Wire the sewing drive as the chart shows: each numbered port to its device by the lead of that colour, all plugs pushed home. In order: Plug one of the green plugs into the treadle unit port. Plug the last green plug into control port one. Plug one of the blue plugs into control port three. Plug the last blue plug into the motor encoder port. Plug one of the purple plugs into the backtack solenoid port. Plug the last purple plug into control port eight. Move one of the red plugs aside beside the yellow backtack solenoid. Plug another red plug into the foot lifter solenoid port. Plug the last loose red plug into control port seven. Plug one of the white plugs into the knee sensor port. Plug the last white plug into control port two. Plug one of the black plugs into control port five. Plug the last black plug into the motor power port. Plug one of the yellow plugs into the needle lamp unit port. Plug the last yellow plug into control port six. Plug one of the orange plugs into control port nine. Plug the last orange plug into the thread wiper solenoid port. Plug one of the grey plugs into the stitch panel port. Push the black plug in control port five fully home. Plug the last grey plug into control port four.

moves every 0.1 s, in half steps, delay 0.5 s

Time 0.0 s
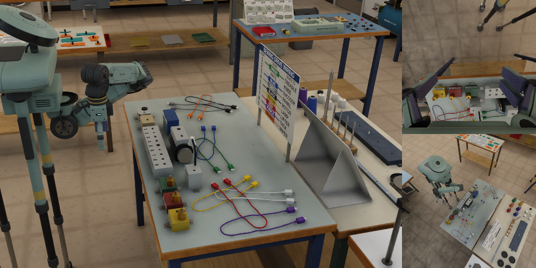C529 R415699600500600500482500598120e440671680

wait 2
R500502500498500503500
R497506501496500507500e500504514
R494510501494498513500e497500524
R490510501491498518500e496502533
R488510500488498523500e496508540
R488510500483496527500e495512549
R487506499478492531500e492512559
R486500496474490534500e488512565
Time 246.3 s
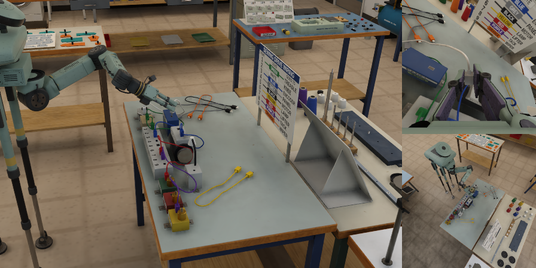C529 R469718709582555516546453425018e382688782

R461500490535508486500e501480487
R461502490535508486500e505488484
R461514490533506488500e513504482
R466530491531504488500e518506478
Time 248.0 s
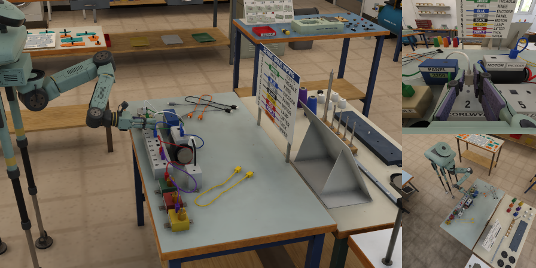C529 R448735704595520523524499403018e388693775

hold
hold
hold
R502500501
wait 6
R497508501501502498500
R496516500
R496518500
R498514499
R500512500
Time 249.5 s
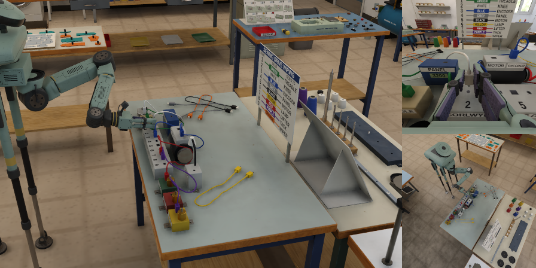C529 R448735704595520523524499403018e388693775

R500510500
R500510500
R500514500
R500518500499500502500
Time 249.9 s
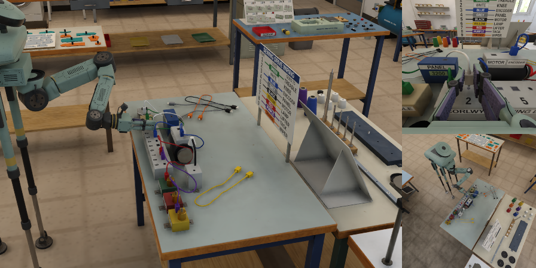C529 R447738704596519523523499403018e389695775

R500522500499500506500
R500524500499500509500
R500528500499500509500
hold
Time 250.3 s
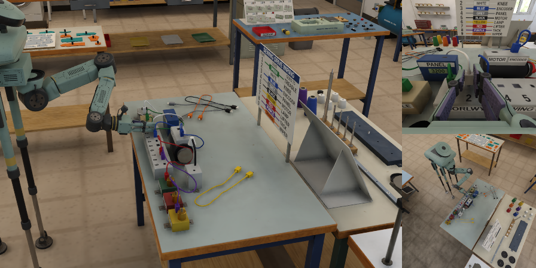C529 R447740704596519523523499403018e389696775

hold
R500510500501500503500
R500502500500500500500
R500498500
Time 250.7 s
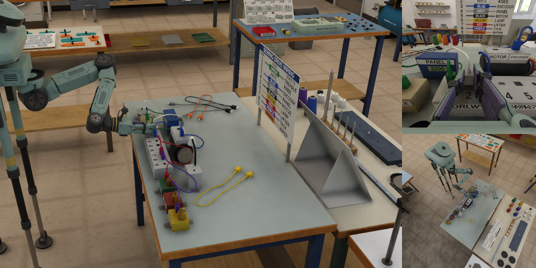C529 R447742704595520523524499403018e390697775

hold
hold
R500498500501502498510
R498500499501502498508
R498502499500500500500
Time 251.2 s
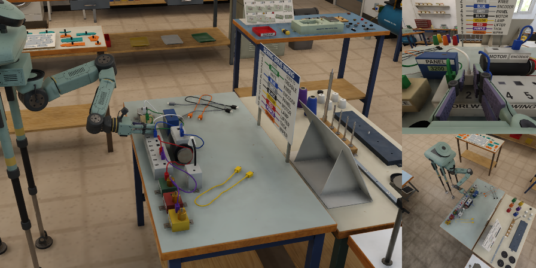C529 R447742704595520523524499403018e390698775

R500502500
hold
hold
hold
